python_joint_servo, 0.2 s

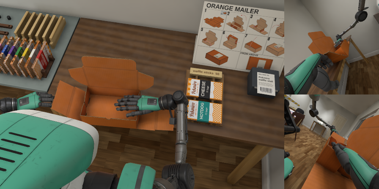R joints 35 21 -18 68 91 -93 -82, 474 -106 767, -18 45 -88, -4 89 46, 29, tips 56 104 74, 27 144 97, 4 153 102, -18 145 97, -40 124 84. L joints -9 45 9 101 117 -63 -84, 415 259 803, 25 -52 -82, -36 74 -57, 53, tips 15 -13 125, 21 -81 125, 4 -81 125, -12 -82 121, -27 -83 109. Torso joints 230. Base. Camera -77 -252 1890, 51 11 -85, 20 -98 -1
right.servo_j([0.617, 0.362, -0.315, 1.183, 1.591, -1.618, -1.440])
right.gripper.move(0.029)
right.move_thumb(0.056, 0.104, 0.074)
right.move_index(0.027, 0.144, 0.097)
right.move_middle(0.004, 0.153, 0.102)
right.move_ring(-0.018, 0.145, 0.097)
right.move_little(-0.040, 0.124, 0.084)
left.servo_j([-0.166, 0.781, 0.156, 1.762, 2.038, -1.098, -1.470])
left.gripper.move(0.053)
left.move_thumb(0.015, -0.013, 0.125)
left.move_index(0.021, -0.081, 0.125)
left.move_middle(0.004, -0.081, 0.125)
left.move_ring(-0.012, -0.082, 0.121)
left.move_little(-0.027, -0.083, 0.109)
torso.move(0.230)
base.move(0.000, 0.000, 0.000)

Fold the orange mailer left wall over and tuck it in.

right.servo_j([0.620, 0.356, -0.319, 1.161, 1.587, -1.616, -1.448])
right.gripper.move(0.030)
right.move_thumb(0.056, 0.103, 0.075)
right.move_little(-0.041, 0.123, 0.085)
left.servo_j([-0.005, 0.834, 0.028, 1.777, 1.976, -1.102, -1.366])
left.move_index(0.021, -0.080, 0.125)
left.move_little(-0.027, -0.084, 0.110)
